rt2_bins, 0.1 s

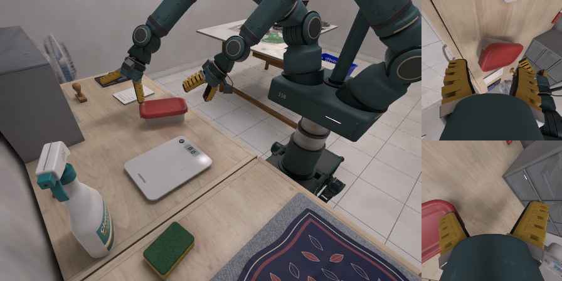R 713 -413 127, 63 1 -78, 66 -54 53, 87. L 506 -269 125, 50 -40 -77, 79 -15 59, 70. Camera 929 263 502, -52 -55 -66, -75 66 4

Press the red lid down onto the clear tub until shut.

0 117 134 128 117 130 129 0 123 140 131 128 128 132 8
